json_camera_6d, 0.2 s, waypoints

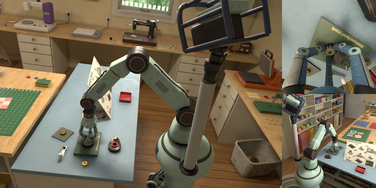R -301 240 1247, -11 83 55, 1 55 -83, 26, tips 0 -19 145, 20 11 146, -19 10 144. Base. Camera 958, 12 -83 -55
{"arm": {"position": [-0.301, 0.240, 1.247], "rotation": [0.993, 0.089, 0.073, 0.011, 0.552, -0.834], "gripper": 0.026, "thumb": [0.000, -0.019, 0.145], "index": [0.020, 0.011, 0.146], "middle": [-0.019, 0.010, 0.144]}, "base": [0.000, 0.000, 0.000]}

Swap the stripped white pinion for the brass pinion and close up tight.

{"arm": {"position": [-0.298, 0.214, 1.232], "rotation": [0.993, 0.097, 0.071, 0.007, 0.549, -0.836], "gripper": 0.012, "thumb": [0.000, -0.012, 0.142], "index": [0.009, 0.006, 0.142], "middle": [-0.014, 0.008, 0.141]}, "base": [0.000, 0.000, 0.000]}
